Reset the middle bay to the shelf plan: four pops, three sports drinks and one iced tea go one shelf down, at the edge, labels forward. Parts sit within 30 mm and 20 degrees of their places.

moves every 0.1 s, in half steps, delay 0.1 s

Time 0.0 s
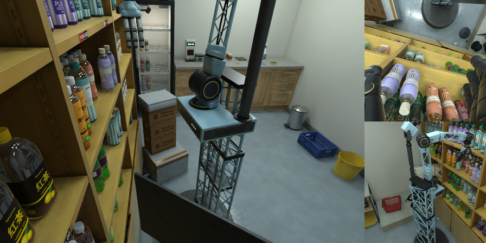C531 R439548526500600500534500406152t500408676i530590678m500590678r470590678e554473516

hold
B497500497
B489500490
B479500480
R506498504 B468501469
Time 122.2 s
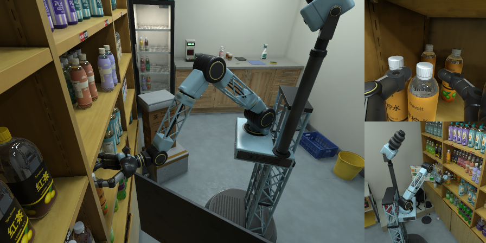C531 R417657395415500447447499585048t500463676i530619662m500534678r470622660e533565474

R508500504t500496500m500504500
R522500515t500493500m500508500r500503497
R545498523t500492500m500508500
R569498532
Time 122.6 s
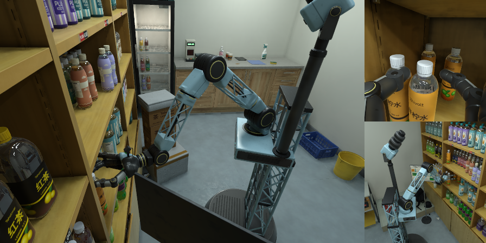C531 R420657397415500447447499585057t500459676i530619662m500539678r470625656e534564474

R583492529
R585486523498498500500e538458507
R578462512498494500500
R570432510500488500500
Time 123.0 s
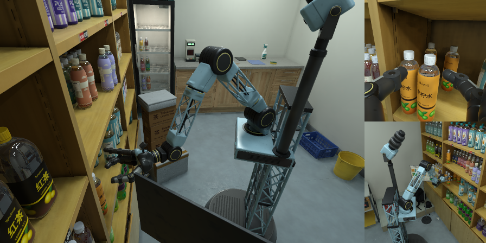C531 R436655402416500446446500584065t500455676i530619662m500543678r470625656e540557476

R558404510500484500500
R546390509500482500500
R534386505500482500500
R528384505500482500500e580438553
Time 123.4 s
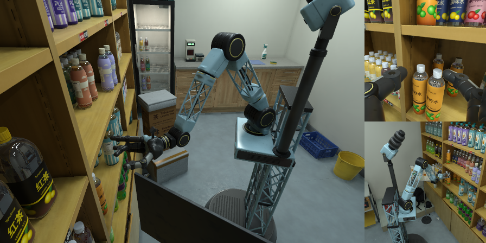C531 R447637403422500438438500578065t500455676i530619662m500543678r470625656e553544485

R522382507500480500500e579446548
R520380505500480500500
R514380502500480500500
R514380504500480500500
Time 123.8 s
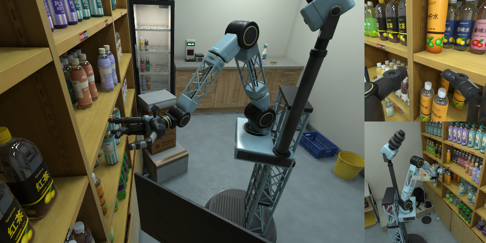C531 R452613403430500428428501570065t500455676i530619662m500543678r470625656e569532495

R512382504502480500500
R508382502502480500500
R498382500500480500500
R488382500500480500500
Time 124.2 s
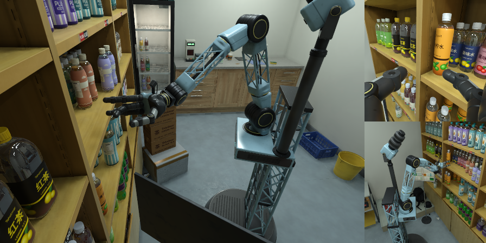C531 R454589403440501420420500560065t500455676i530620662m500543678r470625656e581526503

R470388499500482502500
R452398497500484502500
R428422492498488500500
R406450489498492500500e426530486
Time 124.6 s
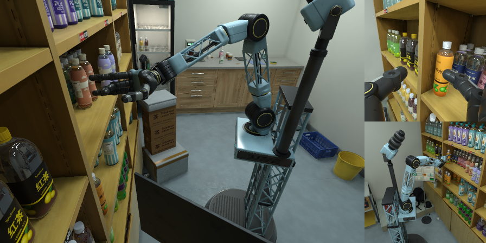C531 R447567403450500413413500550065t500455676i530620662m500543678r470625656e582526506

R396476485
R397492479
R413498479
R439500478
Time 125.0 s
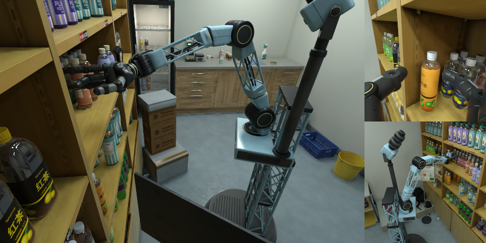C531 R427562399453501412412500547065t500455676i530620662m500543678r470625656e566533503

R469498479
hold
R500500496
R500502502500500500500
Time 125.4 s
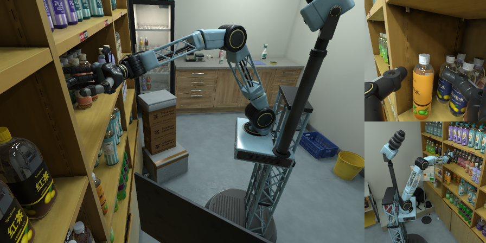C531 R421562396453500412412500547065t500455676i530620662m500543678r470625656e558537501

hold
R500500500
R500498498t500502500i500505495m500498500
R496498488t500505500m500495500
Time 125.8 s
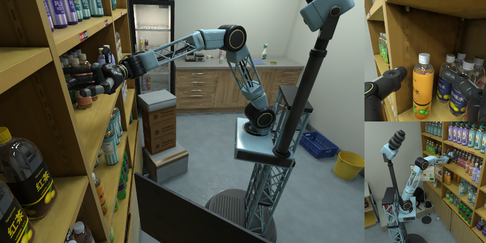C531 R420562396453500412412500547065t500455676i530620662m500543678r470625656e558537501

R487502472
R475504451t500505500m500495500
R470502439t500505500m500495500
R470502435t500505500m500495500
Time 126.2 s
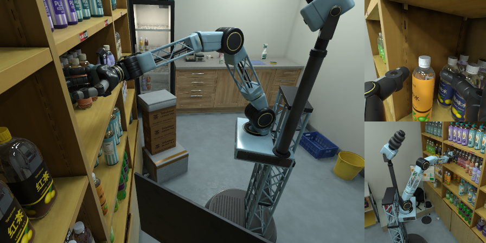C531 R417563389453500412412500547055t500459676i530619662m500538678r470625656e554540498

R472502441t500505500m500495500
R477500455t500505500m500495500
R483500469t500505500m500495500
R490498484t500505500m500495500
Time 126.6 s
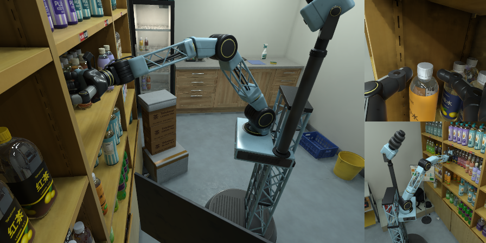C531 R411563378453501412412500547043t500465676i530619662m500531678r470625656e547546492

Rt500505500m500495500
Rt500505500m500495500
Rt500505500m500495500
Rt500505500m500495500
